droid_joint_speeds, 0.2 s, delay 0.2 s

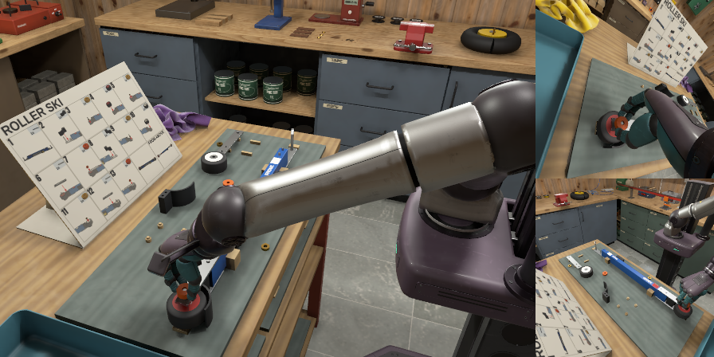R joints -88 52 -61 94 16 40 60, 486 319 93, -1 1 -100, 91 -41 -1, 19, tips 15 29 124, 24 63 125, 6 63 125, -10 43 56, -22 42 51. Torso joints 680. Base. Camera 176 784 676, 27 -79 -55, -94 -33 1

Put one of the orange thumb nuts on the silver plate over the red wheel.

[0.63, 0.40, -0.02, -1.06, 0.40, 1.68, 1.58, 0.95, 0.000, 0.000, 0.000, 0.000, 0.000, 0.000, 0.000, 0.000, 0.000, 0.000, 0.000, 0.000, 0.000, 0.000, 0.000, 0.000, 0.000, 0.000, 0.00]
